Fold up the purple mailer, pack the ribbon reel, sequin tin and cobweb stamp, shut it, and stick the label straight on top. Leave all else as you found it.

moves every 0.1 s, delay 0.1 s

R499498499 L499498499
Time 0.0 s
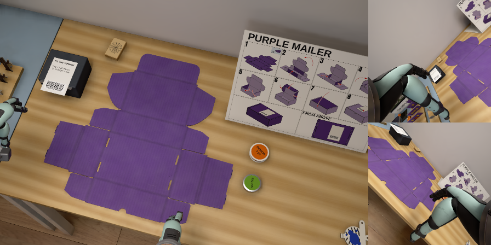C567 R490796301500600500524500597081t513490603i518589604m503590605e493707220 L402753355500600500476500403081t513510603i518411604m503411605e328678333

B502497500
B506490499
L500500500 B511481498
B516471498
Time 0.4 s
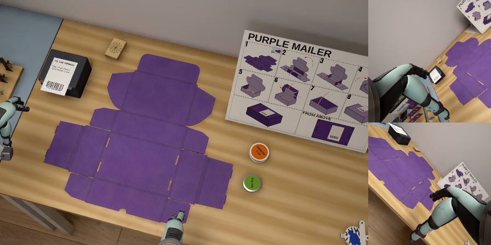C567 R494795301500600500524500597081t513490603i518589604m503590605e498707221 L406753356500600500476500403081t513510603i518411604m503411605e333678334

B520462498
B524455497
B528450496
B530447496
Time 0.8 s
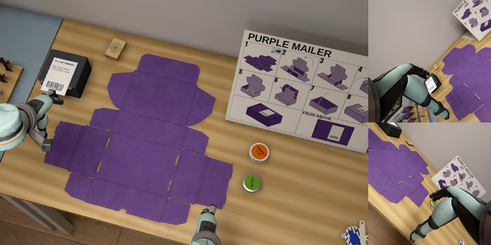C567 R514796305500600500525500597081t513490603i518589604m503590605e513707224 L426753361500600500475500403081t513510603i518411604m503411605e349678338

B531445496
B531444496
B530446496
B528449496
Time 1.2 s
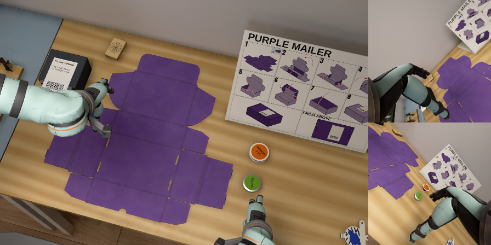C567 R542796311500600500526500597081t513490603i518589604m503590605e540707230 L455753368500600500474500403081t513510603i518411604m503411605e377678346

B525454497
B521461497
B517470498
B512479499
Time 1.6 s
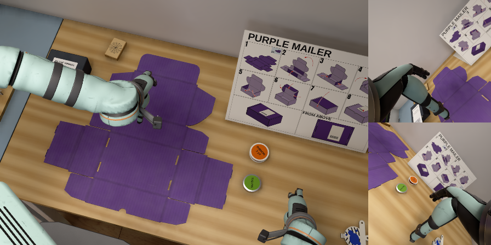C567 R564797315499600500527501596081t513490603i518589604m503590605e562707234 L479753372499600500473499404081t513510603i518411604m503411605e400678352

B507488499
hold
hold
hold
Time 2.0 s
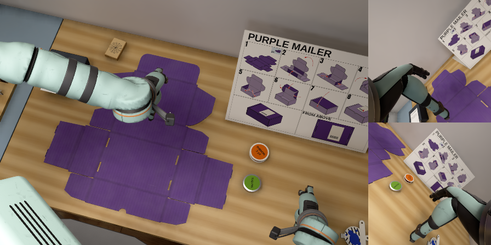C567 R568796316500600500527500596081t513490603i518589604m503590605e569707235 L482753374500600500473500404081t513510603i518411604m503411605e407678354

hold
hold
L502499500
hold
